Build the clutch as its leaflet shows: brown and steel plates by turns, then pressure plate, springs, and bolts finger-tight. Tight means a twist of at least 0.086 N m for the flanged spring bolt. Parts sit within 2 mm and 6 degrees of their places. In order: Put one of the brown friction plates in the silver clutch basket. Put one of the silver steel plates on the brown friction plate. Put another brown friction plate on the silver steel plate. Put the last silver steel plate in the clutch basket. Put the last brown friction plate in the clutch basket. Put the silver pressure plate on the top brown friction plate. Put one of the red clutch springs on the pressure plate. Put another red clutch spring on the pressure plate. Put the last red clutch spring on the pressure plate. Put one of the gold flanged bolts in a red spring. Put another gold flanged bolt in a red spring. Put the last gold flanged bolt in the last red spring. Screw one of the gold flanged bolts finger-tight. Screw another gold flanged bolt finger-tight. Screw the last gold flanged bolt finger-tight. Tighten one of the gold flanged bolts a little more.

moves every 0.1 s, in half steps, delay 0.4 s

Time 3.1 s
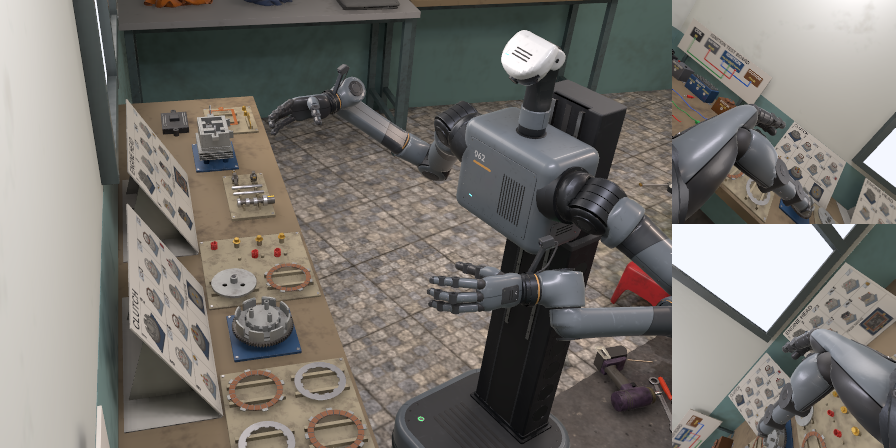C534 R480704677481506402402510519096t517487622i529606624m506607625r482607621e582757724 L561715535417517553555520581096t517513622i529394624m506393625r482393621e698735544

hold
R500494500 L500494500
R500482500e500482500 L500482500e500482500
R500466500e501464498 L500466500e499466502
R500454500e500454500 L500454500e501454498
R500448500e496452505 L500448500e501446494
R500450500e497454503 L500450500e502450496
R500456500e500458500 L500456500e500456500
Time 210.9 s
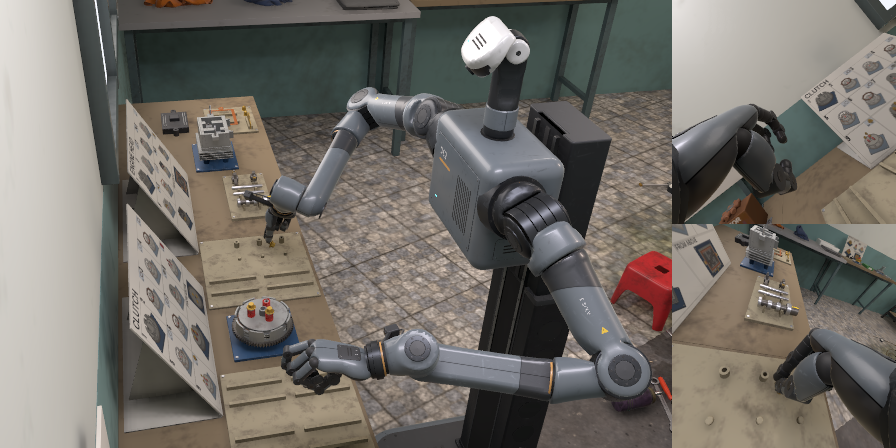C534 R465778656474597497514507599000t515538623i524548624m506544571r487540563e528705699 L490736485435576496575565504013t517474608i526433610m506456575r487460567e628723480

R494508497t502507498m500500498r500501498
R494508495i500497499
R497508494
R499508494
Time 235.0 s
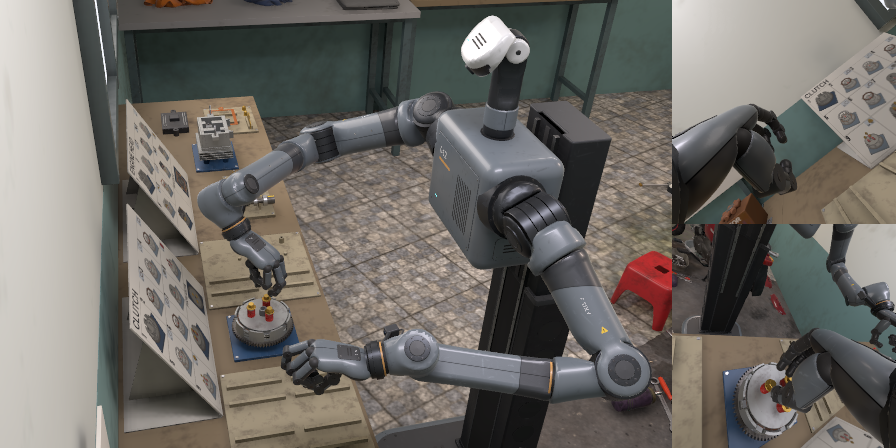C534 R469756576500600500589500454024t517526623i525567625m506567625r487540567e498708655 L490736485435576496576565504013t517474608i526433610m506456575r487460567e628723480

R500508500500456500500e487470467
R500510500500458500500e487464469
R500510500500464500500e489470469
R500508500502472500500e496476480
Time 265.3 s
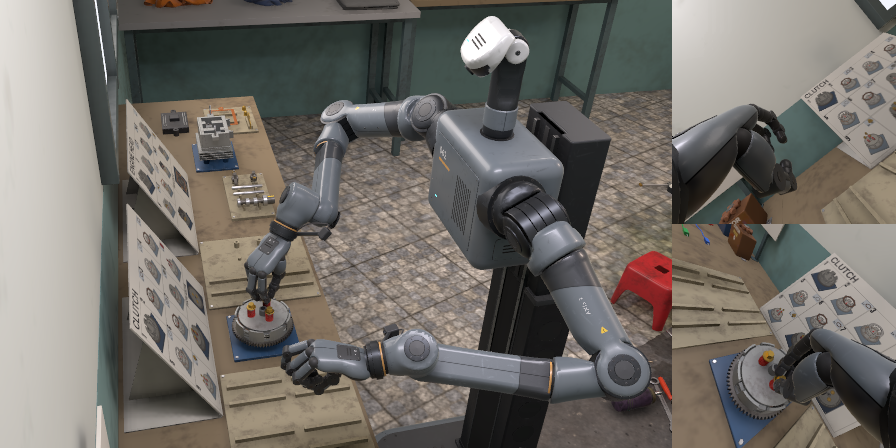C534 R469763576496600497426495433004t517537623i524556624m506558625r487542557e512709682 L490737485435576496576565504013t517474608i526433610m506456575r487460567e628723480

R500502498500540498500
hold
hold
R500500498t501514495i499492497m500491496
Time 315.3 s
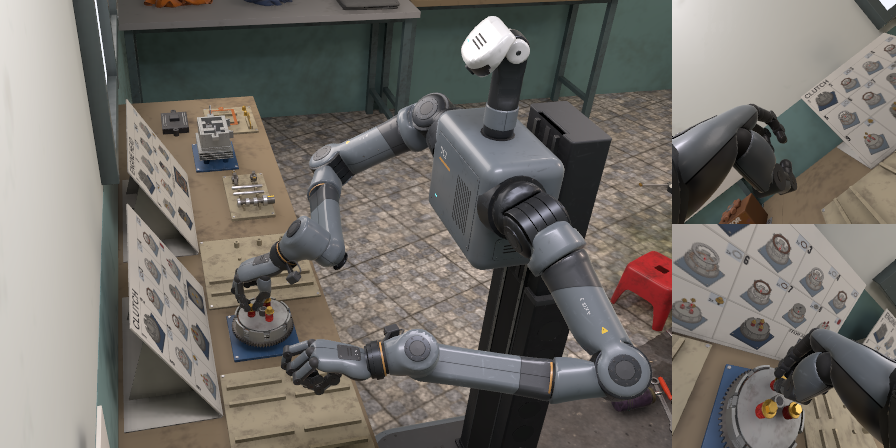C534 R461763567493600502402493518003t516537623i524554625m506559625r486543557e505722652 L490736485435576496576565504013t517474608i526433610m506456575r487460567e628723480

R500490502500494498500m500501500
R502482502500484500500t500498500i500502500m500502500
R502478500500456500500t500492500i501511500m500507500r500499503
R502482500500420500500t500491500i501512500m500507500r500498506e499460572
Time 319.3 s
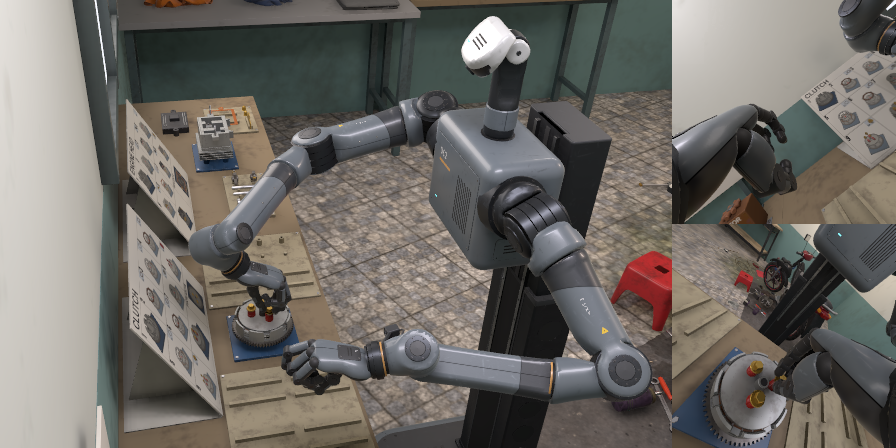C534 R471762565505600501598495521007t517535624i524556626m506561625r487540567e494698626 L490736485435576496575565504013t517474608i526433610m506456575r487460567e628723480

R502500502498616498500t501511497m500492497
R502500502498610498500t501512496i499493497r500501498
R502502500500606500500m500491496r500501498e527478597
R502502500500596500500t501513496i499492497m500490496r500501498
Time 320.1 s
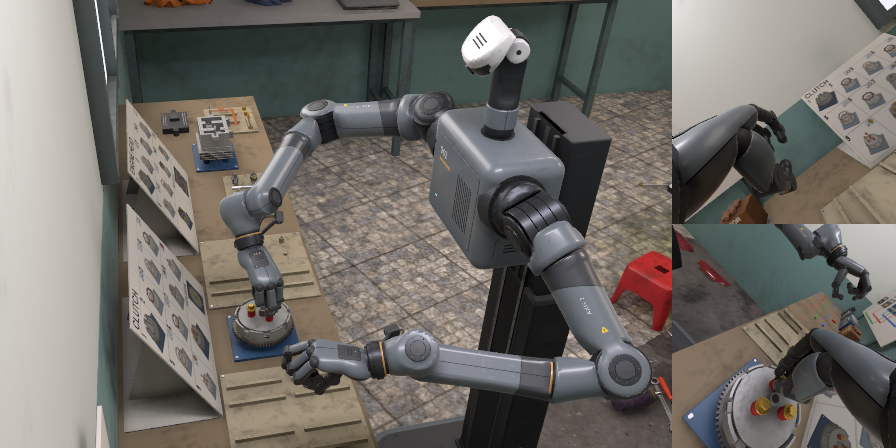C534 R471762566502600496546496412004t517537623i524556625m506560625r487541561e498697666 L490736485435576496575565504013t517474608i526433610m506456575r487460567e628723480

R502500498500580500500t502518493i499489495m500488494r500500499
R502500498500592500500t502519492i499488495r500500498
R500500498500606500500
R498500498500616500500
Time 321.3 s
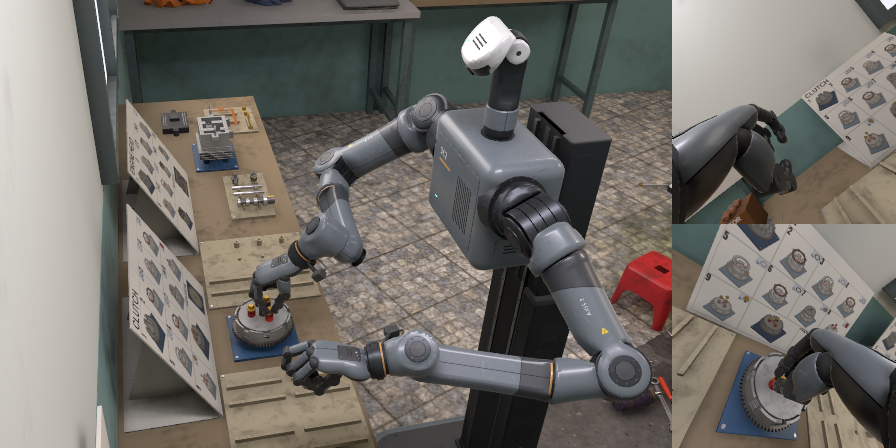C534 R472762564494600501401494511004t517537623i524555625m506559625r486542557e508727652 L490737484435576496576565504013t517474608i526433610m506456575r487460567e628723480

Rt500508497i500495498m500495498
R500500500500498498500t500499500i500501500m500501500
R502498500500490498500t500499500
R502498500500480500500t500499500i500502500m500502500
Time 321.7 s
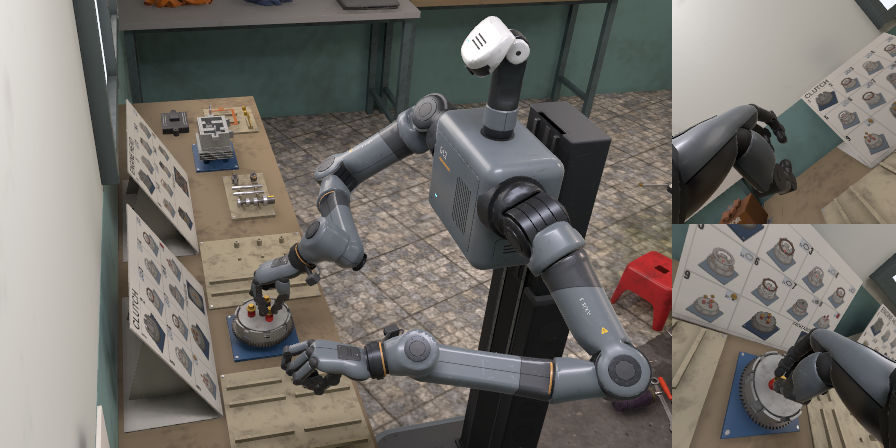C534 R472762564494600501402494519004t517537623i524555625m506559625r486542557e508728650 L490736485435576496576565504013t517474608i526433610m506456575r487460567e628723480

R502498502500450500500t500498500i500502500m500502500e493472554
R504498502500414500500t500496500i500504500m500504500
R504498504498394500500t500493500i501508500m500506500r500499504e498440602
R503500506498388500500m500504499r500498506
R504498504498392500500m500501499r500498507
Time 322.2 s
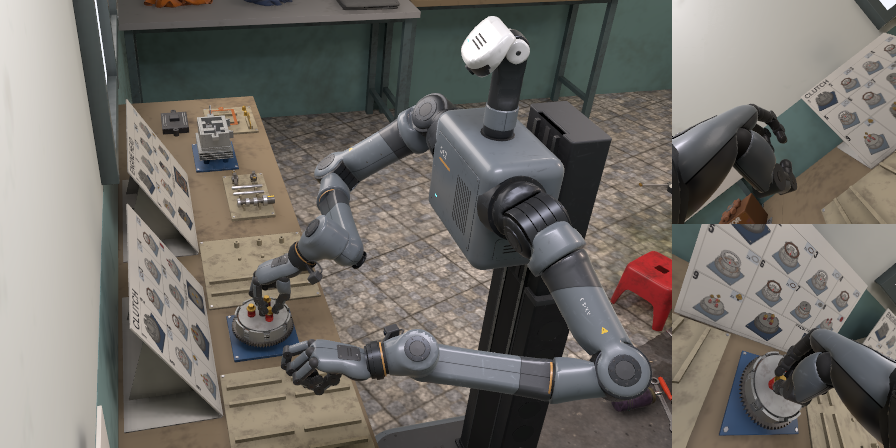C534 R472762564495600501401495511007t517535623i524557625m506561625r486542557e508727652 L490736485435576496576565504013t517474608i526433610m506456575r487460567e628723480

R502496502496398500500t500499500r500499505
R500498502496406500500r500500503
R496498504498416500500r500500502
R496498504498424500500
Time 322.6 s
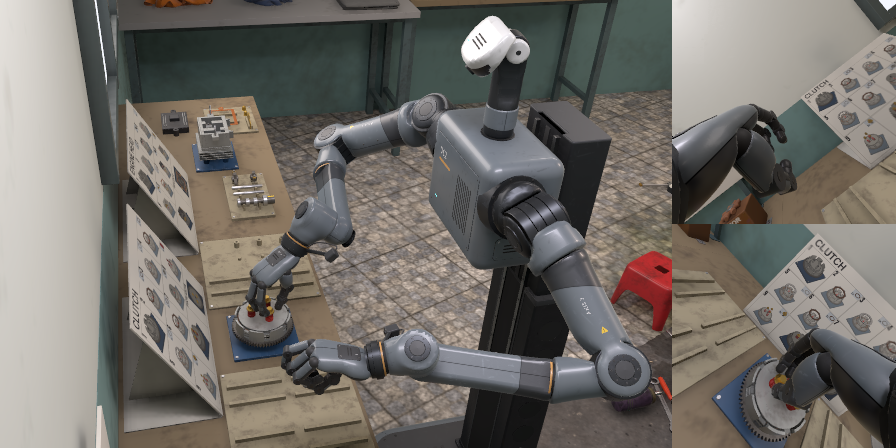C534 R472762565496600498419496441019t517529623i525564625m506566625r487541561e507715671 L490736485435576496575565504013t517474608i526433610m506456575r487460567e628723480

R496498502498426498500
R496498500500424498500e478498458
R498496498498420500500e483530450
R498498500498410500500
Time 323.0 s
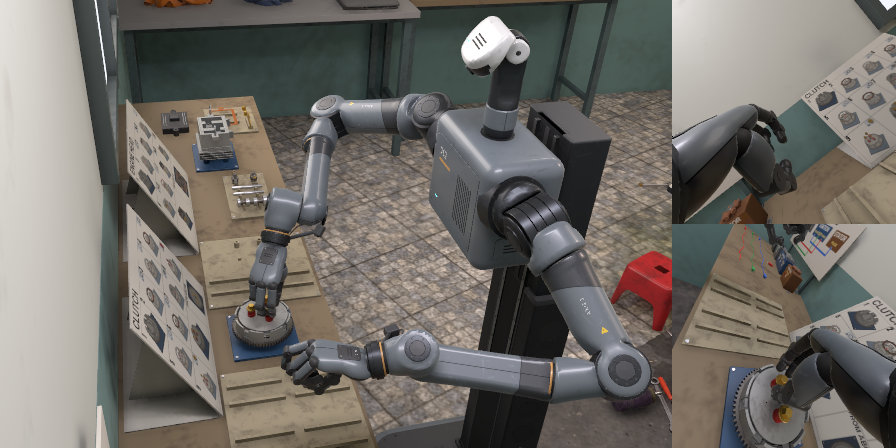C534 R472762566498600496478496403021t517528623i525565625m506566624r487540566e503699676 L490736485435576496575565504013t517474608i526433610m506456575r487460567e628723480

R498500500500398498500i500499500
R496498496500390498500t500502500
R498498496500388500500t501509498i500495499m500496499r500500499
R498500496502400500500t500504500i500495500m500496500r500500501e489486386
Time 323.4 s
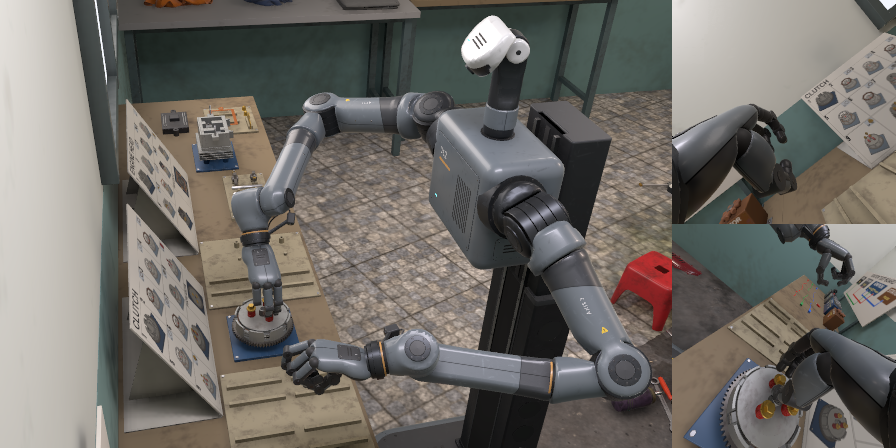C534 R471762566501600495534495406021t517528623i525565625m506566624r487540566e499697668 L490736485435576496575565504013t517474608i526433610m506456575r487460567e628723480

R500502496502420500500t500503500i500495500m500496500
R500500498502450500500i500496500m500496501r500500501
Rt500502501i500495500m500496501
Rt500503500i500495500m500498500
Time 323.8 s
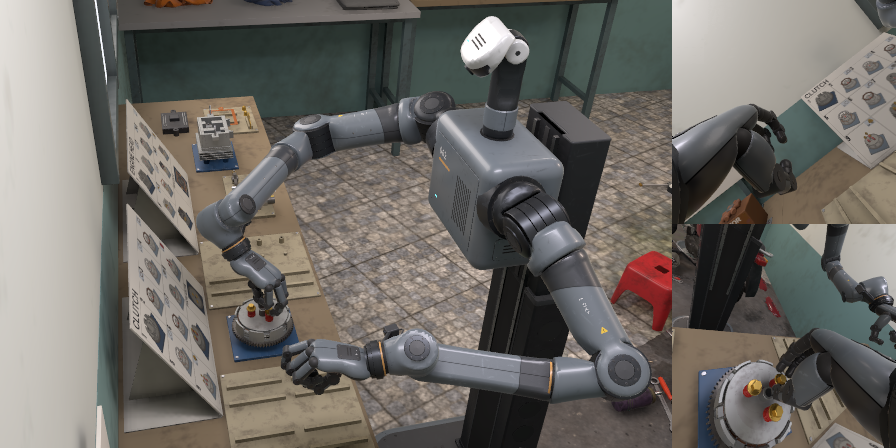C534 R471762566504600497591495460017t517531623i525563625m506565624r487540566e494701645 L490737485435576496576565504013t517474608i526433610m506456575r487460567e628723480

Rt500504500i500500499m500501499
R500502500500502500500t500501500i500499500m500498499
R500500500500504500500t501507498i500495499m500493498r500500498
R502500500500516500500t500505498m500493498r500500497
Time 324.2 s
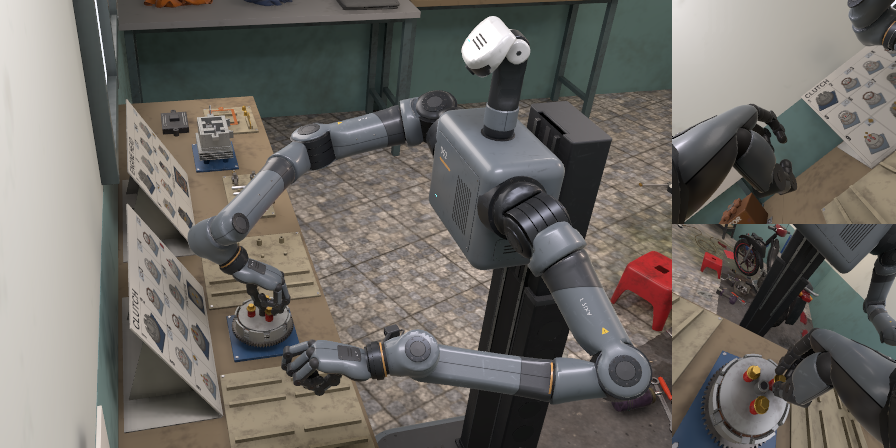C534 R471762565505600500600495498009t517534623i524558625m506560625r487540567e493699632 L490737485435576496575565504013t517474608i526433610m506456575r487460567e628723480

R502502502500534500500t500506498
R500502502500560500500t501507498i500495498m500494497r500500497
R500502502500586500500t501509497m500494497e507506595
R502502502500602500500t501510497m500493497r500501498
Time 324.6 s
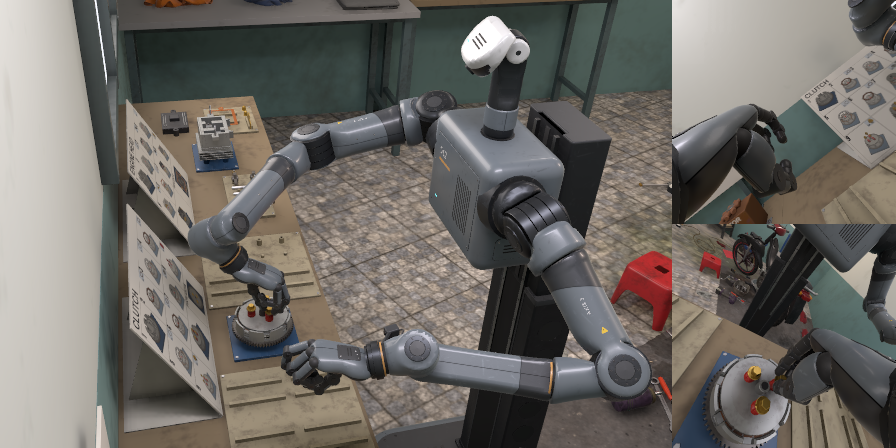C534 R471762566505600500600495496006t517536624i524557625m506560625r487540567e493699633 L490736485435576496575565504013t517474608i526433610m506456575r487460567e628723480

R502500502500608498500
R502502502500604498500t501511497i500494498m500492497r500501498e527488601
R502502502500594500500t502512496m500491496r500501498
R504502502500588500500t502513496i499493497
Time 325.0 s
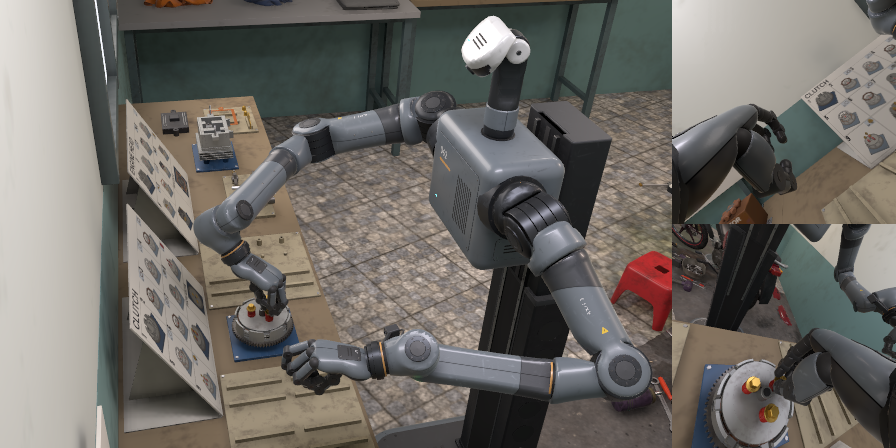C534 R471762566504600498589495454005t517536623i524555625m506559625r487540563e494700646 L490736485435576496575565504013t517474608i526433610m506456575r487460567e628723480

R504502500498582500500e529508553
R504502500498578500500t502515495i499491497m500489496r500500498
R504502500500582498500e532554523
R506502499500588498500t502517494i499490496m500488495
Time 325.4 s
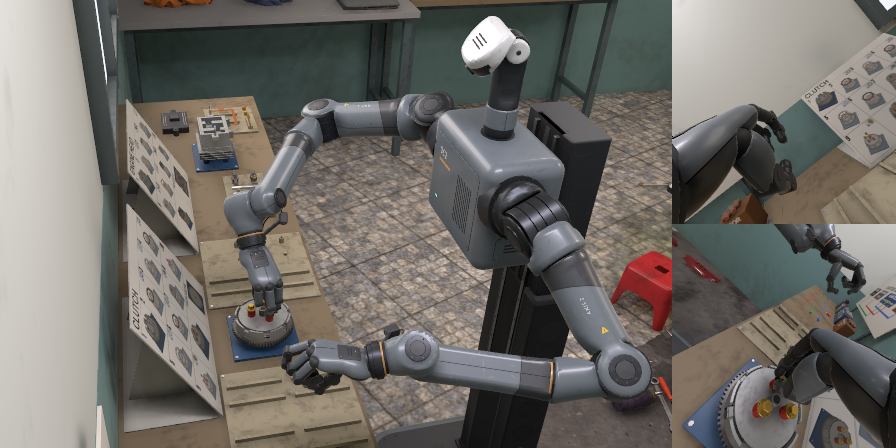C534 R472762566502600496539496408004t517537623i524555625m506559625r487541561e499698668 L490736485435576496575565504013t517474608i526433610m506456575r487460567e628723480

R504502496500594500500
R502502496500600500500t502519493i499488495m500487494r500501499
R502502496500606500500e510576437
R500502496500608498500
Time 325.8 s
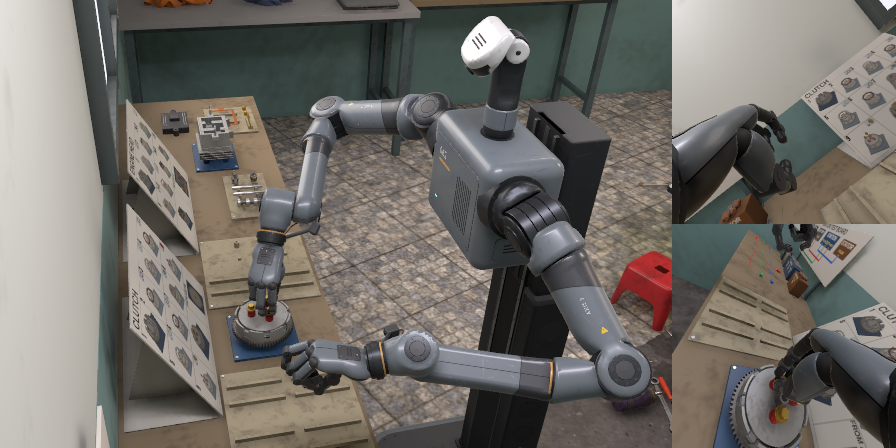C534 R472762565499600496470496405004t517537623i524555625m506559625r487542559e505703676 L490736485435576496576565504013t517474608i526433610m506456575r487460567e628723480

R498502498500604498500e495546405
R500502498502588498500
R500502498502564500500e499522430
R500502500500534500500
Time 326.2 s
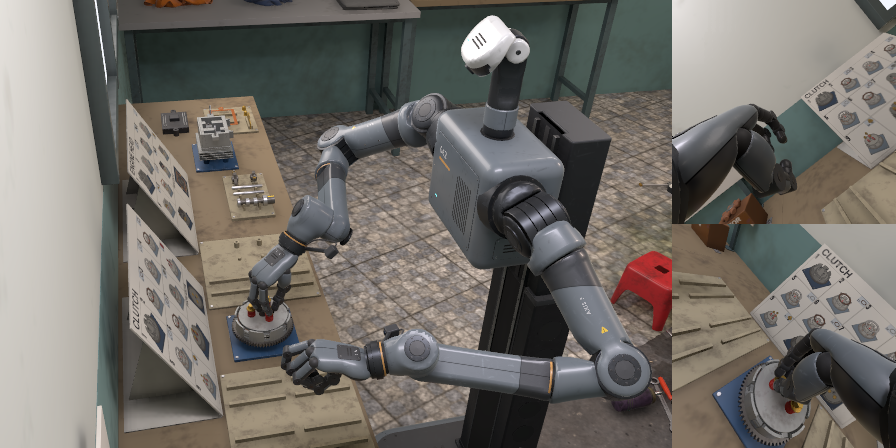C534 R472762565495600497413495451003t517537623i524555625m506559625r486543558e510721669 L490736485435576496576565504013t517474608i526433610m506456575r487460567e628723480

hold
hold
R502502500
Rt502514495i499492497m500491496r500500499
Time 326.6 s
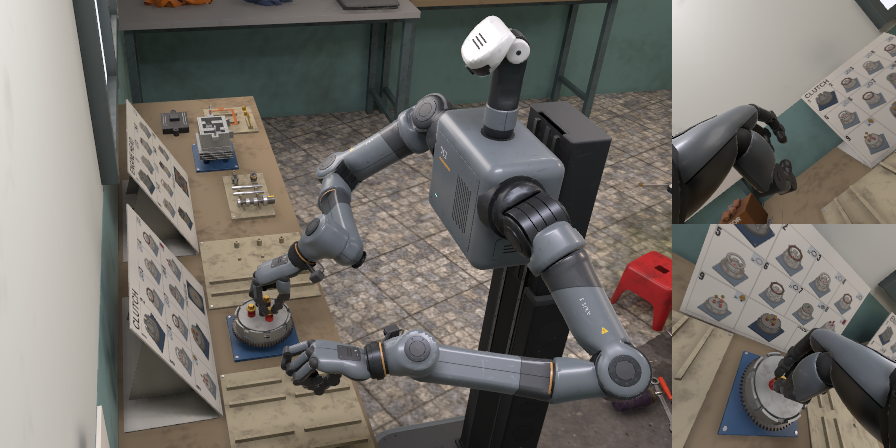C534 R472762564494600501401494514003t517537623i524555625m506559625r486543557e509729651 L490737485435576496576565504013t517474608i526433610m506456575r487460567e628723480

Rt500504499i500498499m500497499r500500499
R502500500500496498500t500499500i500501500m500501500r500500501
R502498500500486498500t500498500i500501500m500501500r500500501
R500498502500470500500t500498500i500502500m500502500
R502498502500436500500t500497500i500502500m500502500
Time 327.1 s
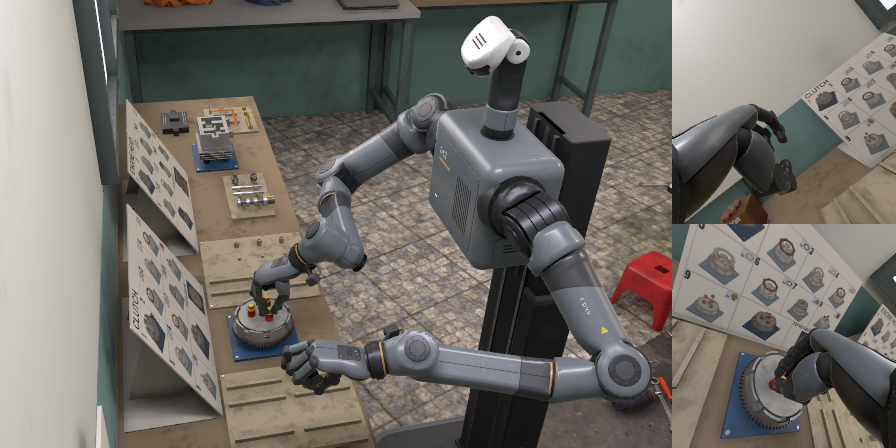C534 R472762564494600501402494518004t517537623i524555625m506559625r486543557e509729649 L490736485435576496576565504013t517474608i526433610m506456575r487460567e628723480

R504498504498404500500t500494500i501508500m500506500r500499502e497450598
R503498506498392500500t500494500i501508500m500505499r500499505
R501498506498390500500m500503499r500498506e496426584
R500496504496394500500r500499505
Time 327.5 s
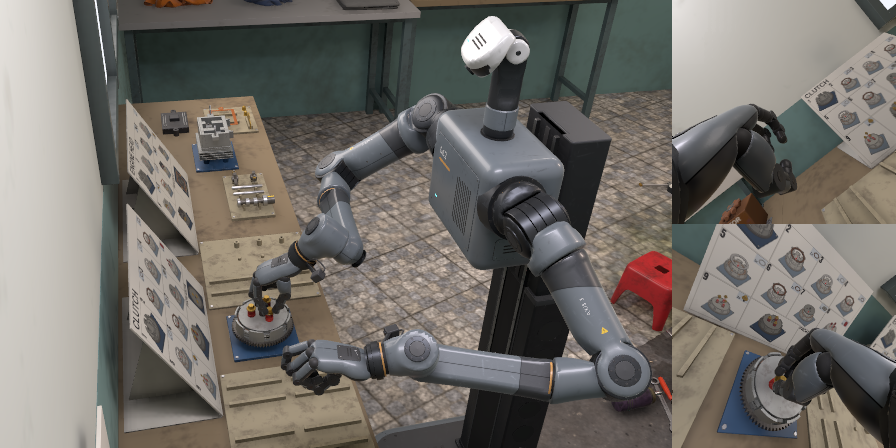C534 R472762564495600500400495500008t517535624i524557625m506561625r486543558e509728653 L490737485435576496576565504013t517474608i526433610m506456575r487460567e628723480

R500496502496398500500r500499504
R498498502498408500500
R494498503498418500500
R494496503498424500500r500500501
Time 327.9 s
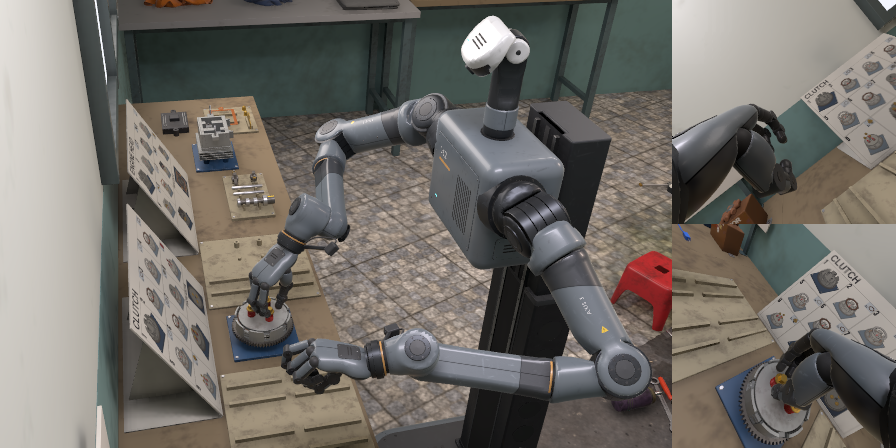C534 R472762565497600498431496428021t517529624i525565625m506566625r487541563e508715672 L490736485435576496575565504013t517474608i526433610m506456575r487460567e628723480

R496496502498424500500
R496496500498422500500
R496496498500416498500
R498498498500404498500
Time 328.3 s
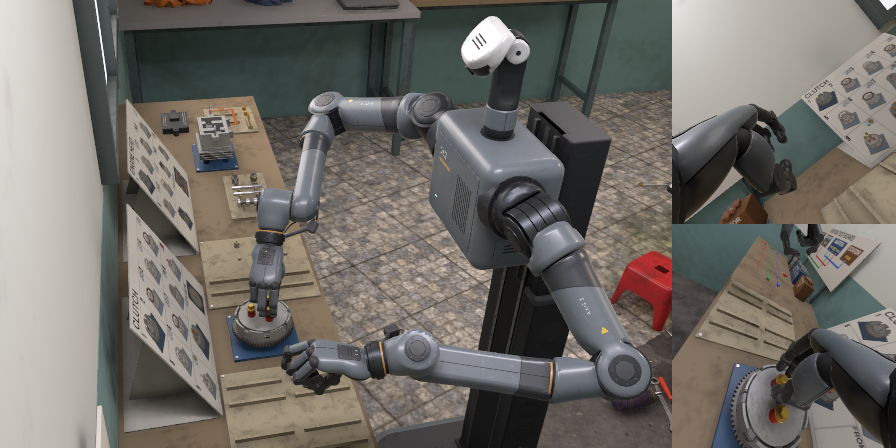C534 R472762566499600496485496401021t517529623i525566625m506566625r487540566e503698675 L490736485435576496575565504013t517474608i526433610m506456575r487460567e628723480

R498498498500392500500i500499500
R496498496500388500500t500506499i500496499m500497499r500500499
R496498496500394498500t500503500i500496500m500497500r500500501e484494376
R500500496502412498500t500504500i500495500m500495500r500500501
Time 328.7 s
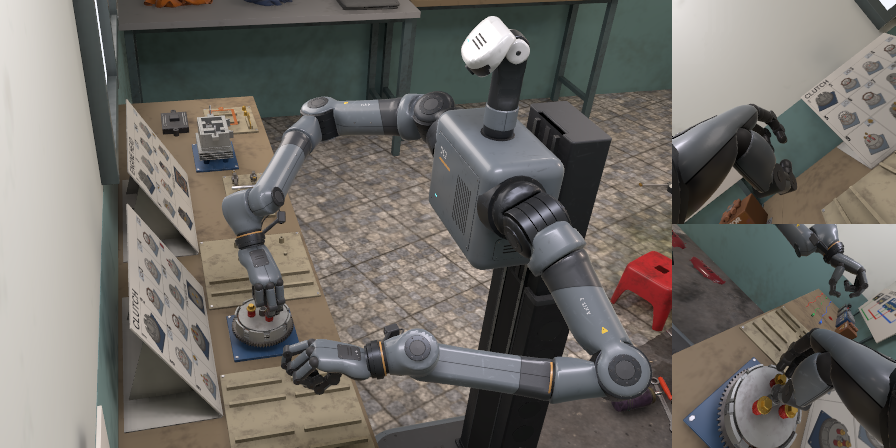C534 R471762566502600496551496414021t517528623i525566625m506566625r487540567e498697666 L490736485435576496575565504013t517474608i526433610m506456575r487460567e628723480

R500500498502438500500t500503500i500496500r500500501
R500502502502468502500t500503500i499494500m500495500
R500502502502492502500t500503500i500495500m500495500r500500499
Rt500498500i499495500m500501500
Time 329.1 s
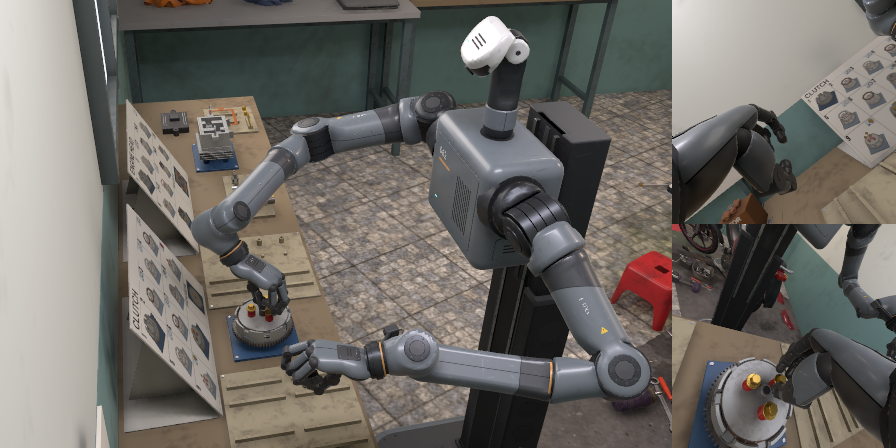C534 R471762566505600497595494469015t517532623i525563624m506564624r487540566e493699642 L490736485435576496576565504013t517474608i526433610m506456575r487460567e628723480

R500500500500502500500t500499500i500495499m500499499
Rt501507498i500496498m500496498r500500499
R498500500500508500500i500496498m500495498r500500497
R498500502500526500500t501508498i500496498m500494498
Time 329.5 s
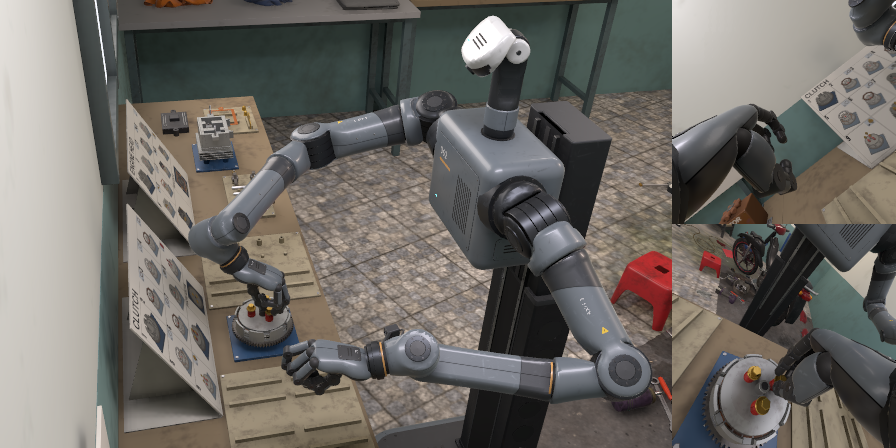C534 R471762566505600500600495497008t517534623i524557625m506559625r487540567e493698633 L490736485435576496575565504013t517474608i526433610m506456575r487460567e628723480

R500500502500550500500t500507498i500494498r500500497e499502554
R502500502500578500500t501508498m500493497r500500497
R502500502500598498500t501509497i499494498m500493497e512502608
R502500502500606498500t501510497i499493498m500492497r500501498
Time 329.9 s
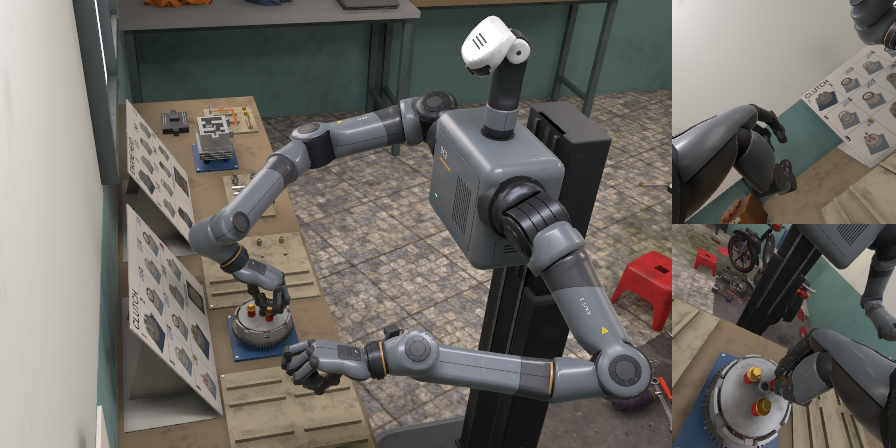C534 R471762566505600499599495491005t517536623i524556625m506559625r487540565e493699634 L490736485435576496575565504013t517474608i526433610m506456575r487460567e628723480

R504500502500606498500t501511496m500491496r500501498
R504502502500598500500t501512496i499492497e527478593
R502502502500590500500t502513496i499492497m500490496r500501498
R502502502498584498500t502514495i499491496m500489495e523488554
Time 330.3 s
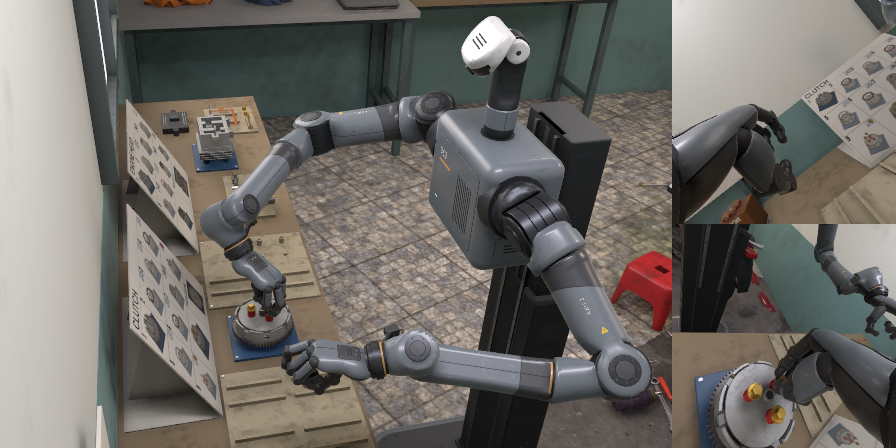C534 R471762566504600498582495443005t517536623i524555624m506559625r487540562e494699650 L490736485435576496575565504013t517474608i526433610m506456575r487460567e628723480

R504502500498578498500t502515495e528522543
R504502500500576498500t502516494i499490496m500488495r500500499
R506502501500582500500t502518494
R506502499500590500500
